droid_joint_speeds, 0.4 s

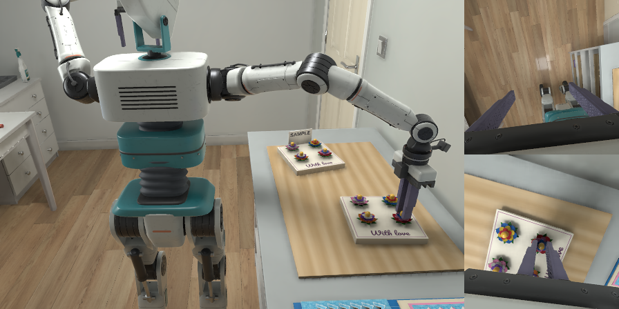R joints 65 137 -126 58 -40 61 -19, -209 -728 908, 0 0 -100, -99 -16 0, 21. L joints 150 21 -120 77 143 -101 46, 418 136 1280, 0 0 -100, 0 -100 0, 128. Torso joints 390. Base. Camera -1089 -287 1560, 89 4 -46, 3 -100 -3

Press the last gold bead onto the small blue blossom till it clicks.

[-0.07, 0.03, 0.06, 0.02, 0.02, 0.04, 0.00, 0.84, 0.00, 0.00, 0.00, 0.00, 0.00, 0.00, 0.00, 0.00, 0.000, 0.000, 0.000, 0.000]
